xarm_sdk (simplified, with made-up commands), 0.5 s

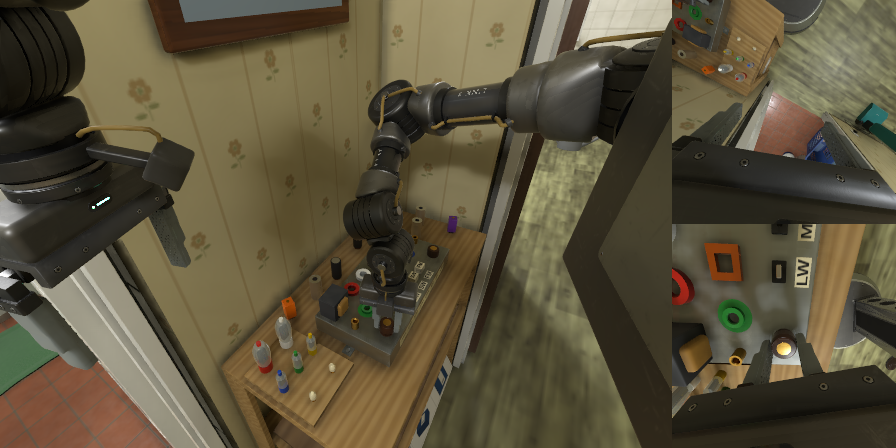R 360 -254 76, 0 0 -100, -100 4 0, 33. L 558 61 453, 0 0 -100, 0 100 0, 110. Base. Camera 308 203 671, 26 -78 -58, -96 -28 -6
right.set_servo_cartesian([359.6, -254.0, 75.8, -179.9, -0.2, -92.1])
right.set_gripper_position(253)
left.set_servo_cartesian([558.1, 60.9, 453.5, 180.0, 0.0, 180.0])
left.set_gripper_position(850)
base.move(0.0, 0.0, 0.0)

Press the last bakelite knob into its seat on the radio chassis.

right.set_servo_cartesian([359.6, -253.8, 69.6, -179.8, -0.2, -92.0])
right.set_gripper_position(3)
left.set_servo_cartesian([558.5, 62.1, 453.2, 180.0, 0.0, 180.0])
base.move(0.1, 0.0, 0.0)
